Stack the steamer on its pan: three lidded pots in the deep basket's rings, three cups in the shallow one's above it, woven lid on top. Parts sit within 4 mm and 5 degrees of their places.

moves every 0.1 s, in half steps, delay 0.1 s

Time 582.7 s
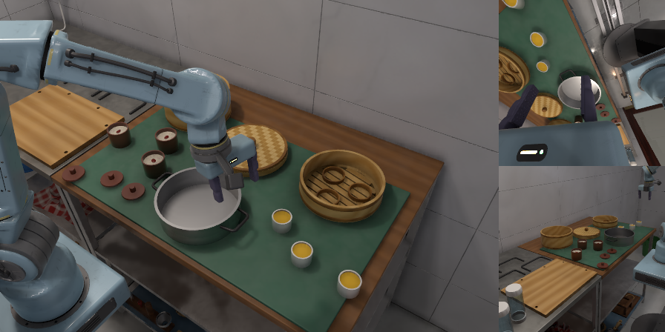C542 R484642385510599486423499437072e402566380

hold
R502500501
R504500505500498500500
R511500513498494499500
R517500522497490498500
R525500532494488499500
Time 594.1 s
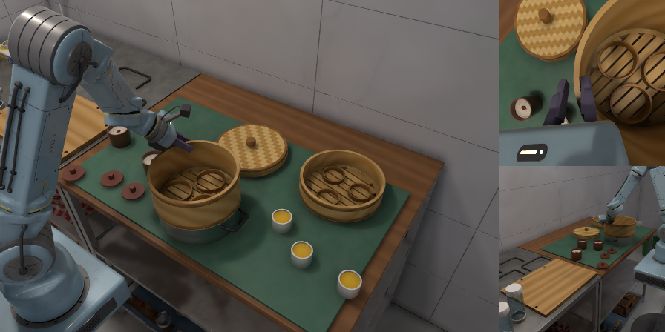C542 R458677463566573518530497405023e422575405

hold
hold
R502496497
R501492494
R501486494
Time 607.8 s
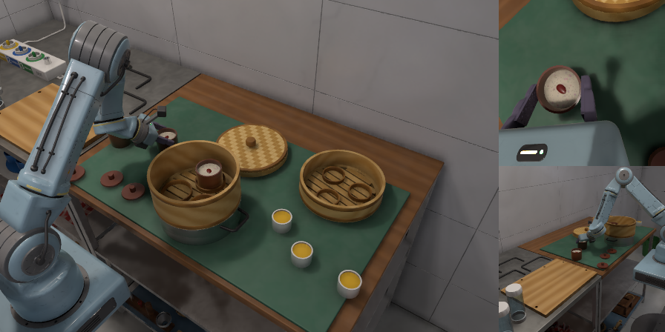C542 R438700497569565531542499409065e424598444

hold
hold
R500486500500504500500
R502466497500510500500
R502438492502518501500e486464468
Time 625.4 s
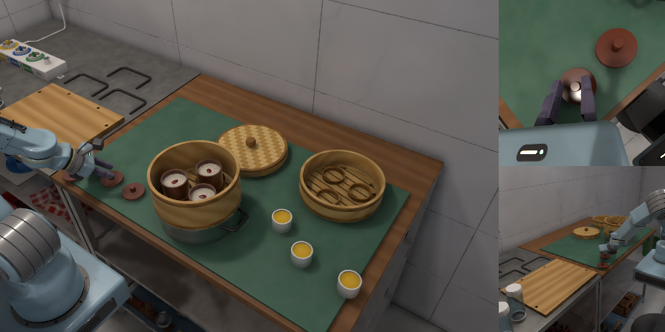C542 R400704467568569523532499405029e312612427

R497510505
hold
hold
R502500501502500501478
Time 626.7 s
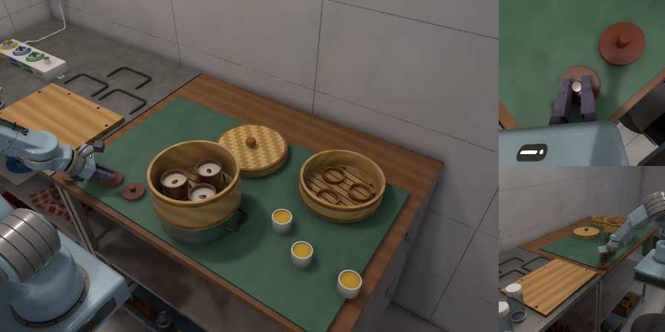C542 R400706468568569523532500405014e312615429

R509436496500506500500
R517412494500510500500
R533402487500514500500
R549406485500514500500e530446465
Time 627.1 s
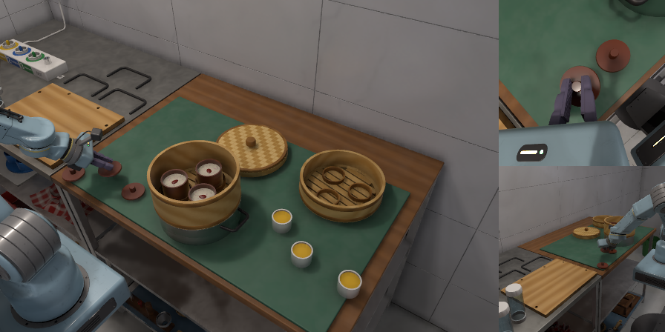C542 R401693467569570520528500404014e315604422

R564414482499514497500e536456479
R574422477499514497500e543458491
R585432474500514500500e552458503
R591442473500512500500
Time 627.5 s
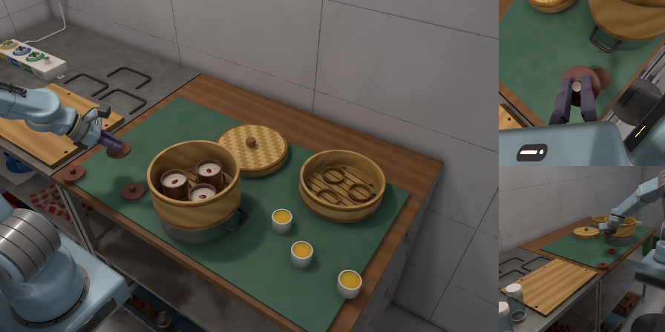C542 R414675463571570513518500402014e324593416

R595452473501512498500
R599460471501514498500
R602470470500514500500
R605476469500512500500
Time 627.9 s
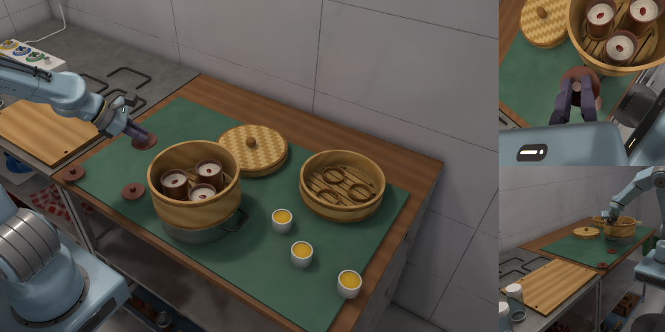C542 R435664457572570506508500400014e338585420

R605484469500512500500
R602494470498512499500
R599508471501512498500
R591520473501512498500
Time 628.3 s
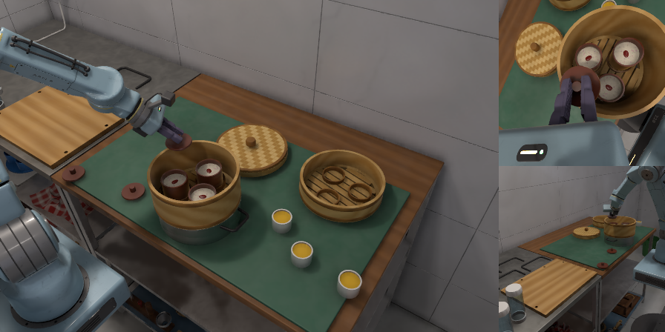C542 R458660450572570498498500400014e356581428

R561528480500510500500
R527528493
R508516498500502500500
R502506501
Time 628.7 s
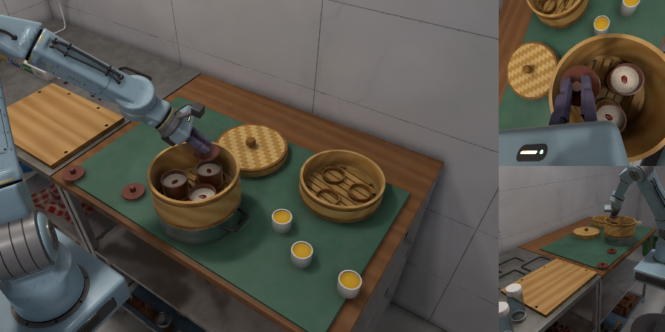C542 R472665446571570494491500400014e369583436

R499502502
hold
hold
hold
R498510499
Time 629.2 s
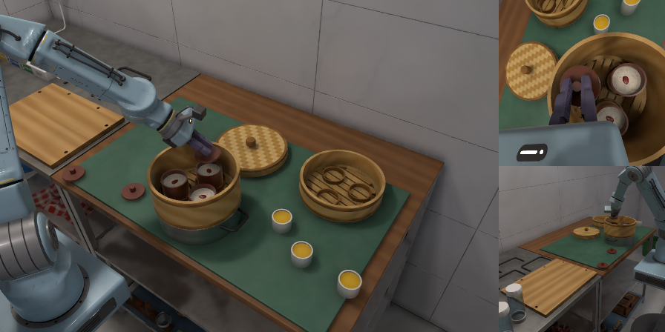C542 R472666446571570493491500400014e370583437

R498522499502500501500
R500536500
R500542500502500501500
R500536500502500501500
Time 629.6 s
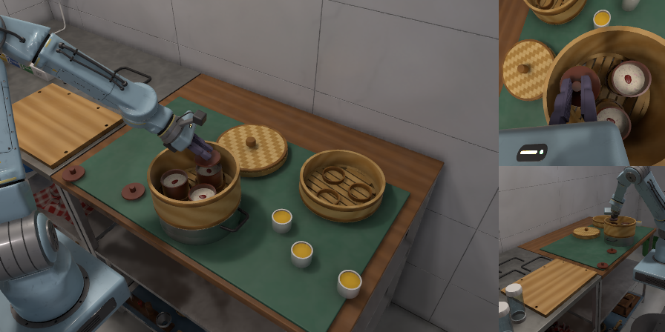C542 R472671446571570494491500400014e371585440

R500524500
R500514500
R500510500
hold
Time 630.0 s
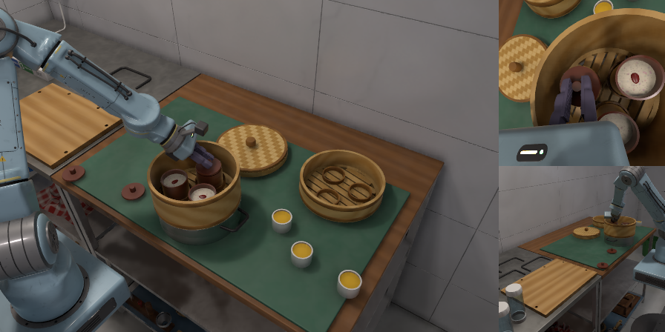C542 R472677446571570494491501400014e373588444

hold
hold
R500500500500500500510
hold
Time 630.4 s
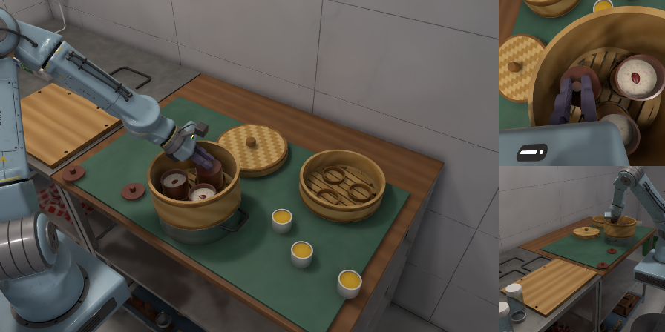C542 R472677446571570494491501400014e373589445

hold
hold
hold
hold
R499488497
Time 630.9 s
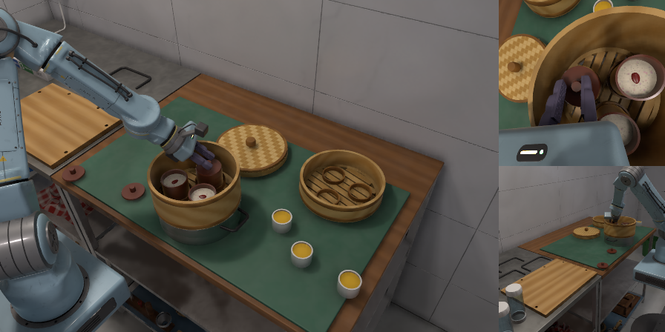C542 R472677446571570494491501400025e373589445

R494474494502502501500
R473456498503508507500
R448446506504514512504e454464437
R421454511504518516500e439472438
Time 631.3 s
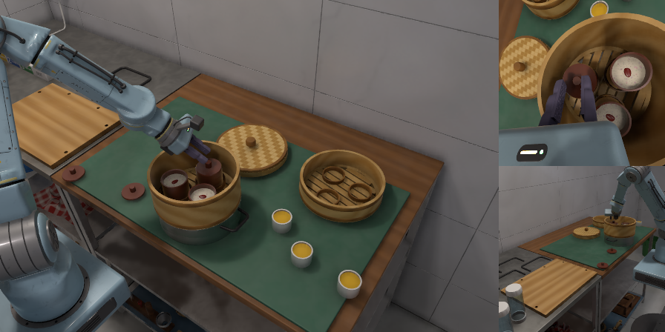C542 R468670445568573493487502401025e371584439

R403472514506518517500e435482445
R397490516506518517500
R394504514504520516500
R396520515504520516500
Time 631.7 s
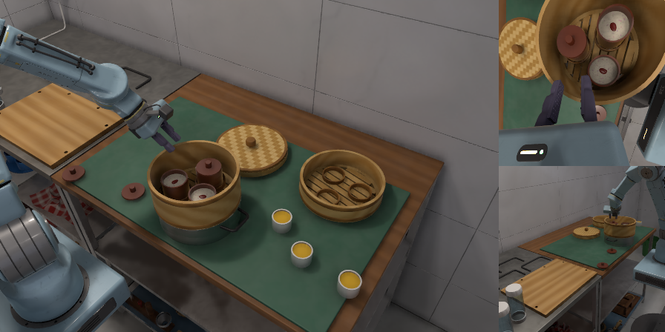C542 R447665448557581488473504404029e357580426

R397534516506520517500
R406550514505520519500
R413566513505520519500
R427580510506520517500e489524531
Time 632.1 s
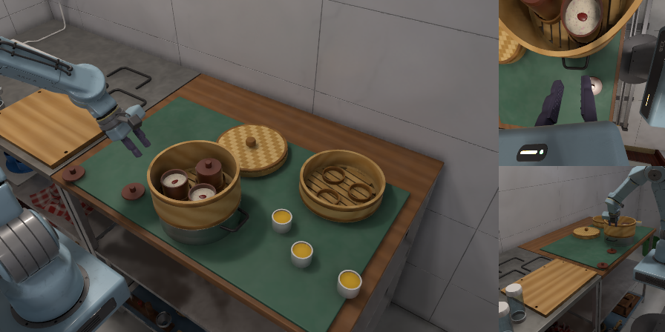C542 R426674452544588484459504409029e349581422

R442588507504518516500
R459592506504518516500
R475590503507516516500
R487568502504512512500
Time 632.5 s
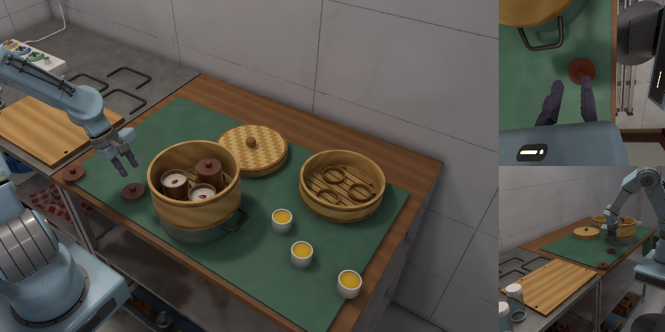C542 R415693453531593481446501416029e348586432

R496540500503508507500
R498518499502504504500
R500506500
hold
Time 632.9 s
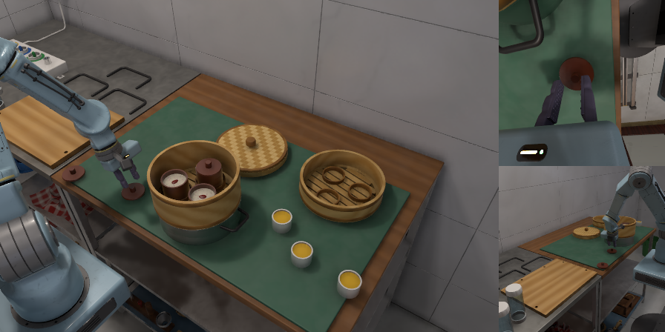C542 R414701453526595482442500418029e354589439

R500500500
hold
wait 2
R500512500
R500526500
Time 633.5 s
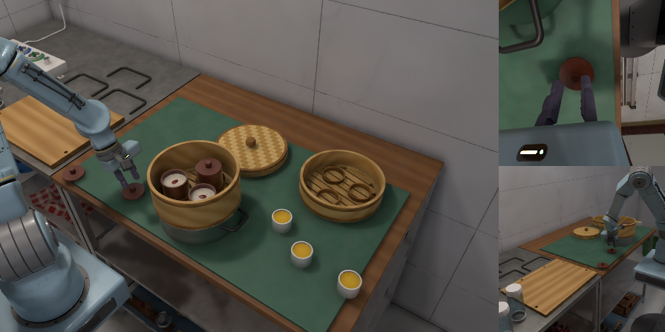C542 R414701453526595482442500418029e354589439

R502530504
R504524505
R503516507
R501510505
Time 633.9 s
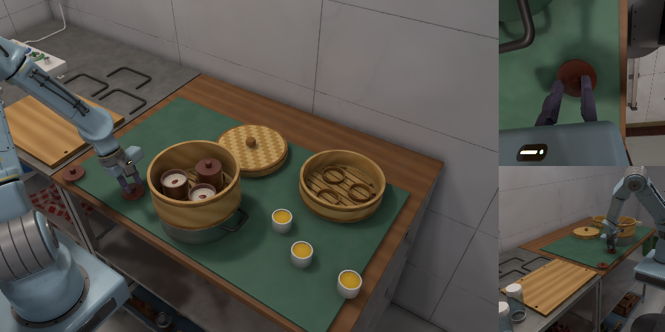C542 R414707454526595482442500418029e356592444

hold
R502502501
R500500500500500500479
R500500500
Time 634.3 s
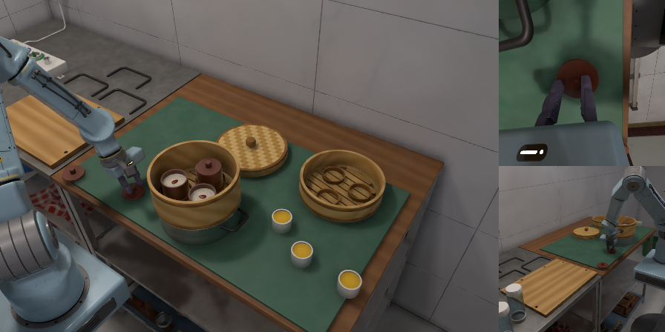C542 R414708454526595482442500418029e357593445

hold
hold
hold
hold
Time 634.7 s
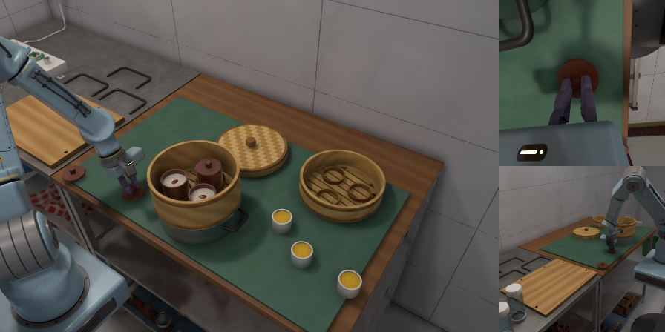C542 R414708455526595482442500418015e357593445

hold
hold
R501484498
R501466498499496502500
R503438499500492500500
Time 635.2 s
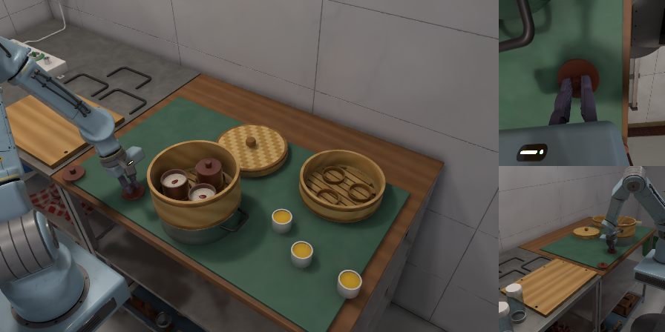C542 R415707454526595482442500418014e357592444

R507416500500490500500
R513402494500490500500
R520398491500488500500
R529400487498486499500
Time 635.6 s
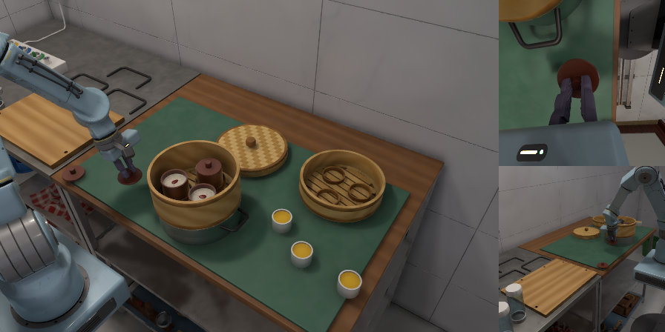C542 R416690454526595484448500415014e355583430

R539406481498488499500e521458426
R552414475500488500500e533462433
R566426467500488500500e546466439
R579448461498486499500e555474454
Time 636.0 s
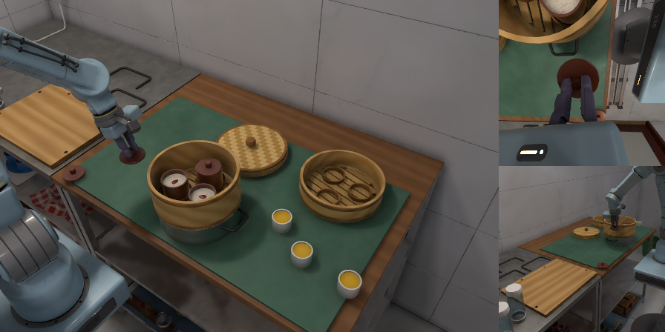C542 R424669450528595487456500410014e360573413

R587470456498486499500e560482470
R588496457500488500500e552492499
R579518461500490500500e538504530
R553528473500492500500e525508536
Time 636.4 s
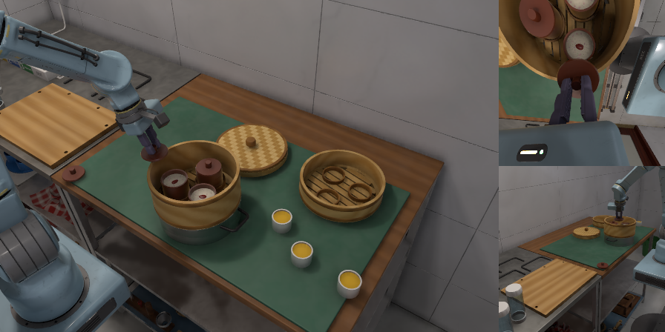C542 R442662441528595489465500406014e372568407

R527526486500494500500e518506525
R510516494e509504512
R502508501e502502504
hold
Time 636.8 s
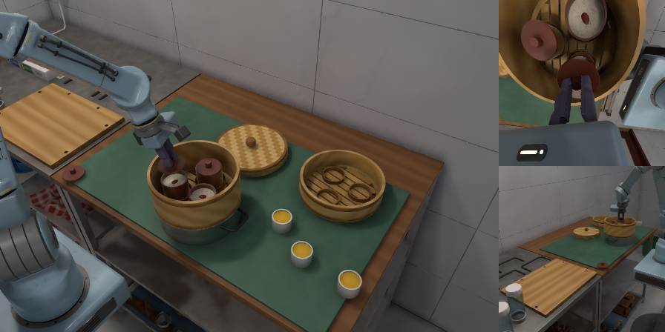C542 R450667437529595490470499405014e376570412

hold
hold
R500510500501500498500
R499522502
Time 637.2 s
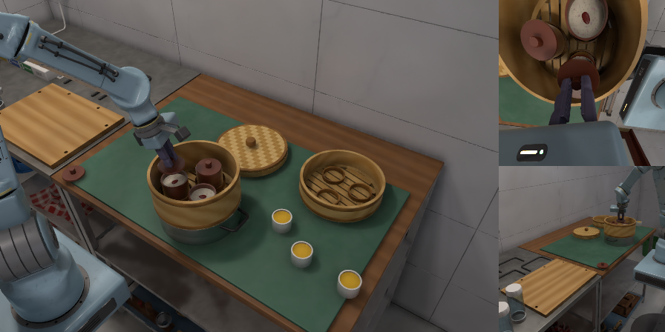C542 R450668437529595491470500405014e377570412

R499536502
R499542502503498499500
R500536500
R498524499
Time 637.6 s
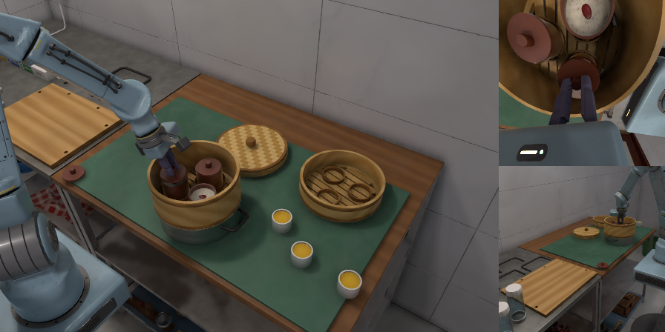C542 R450676437530595492470501405014e378572417

R498514499
R500508500
hold
R500502500
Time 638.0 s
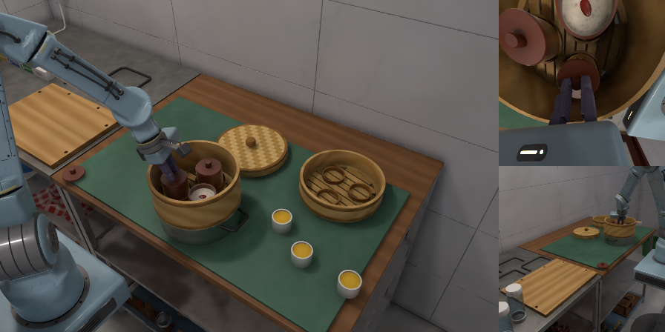C542 R449679437530595492470501404014e380573420

hold
hold
R500500500
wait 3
R500500500500500500510
hold
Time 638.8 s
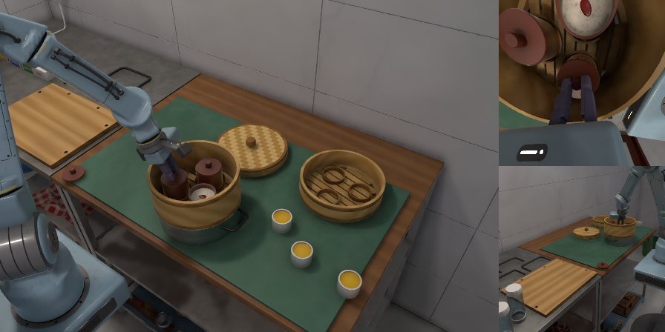C542 R449679437530595492470501404014e380573420

hold
hold
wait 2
R497486498500498500500
R492470498500496500500
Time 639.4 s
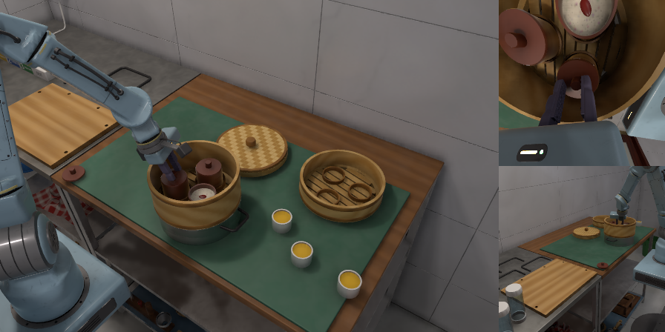C542 R449679437530595492470501404025e380573420

R476460505500494500500e482480448
R460456516498490499500e486476429
R446462524498488499504e495478422
R430480531500488500500e493486442
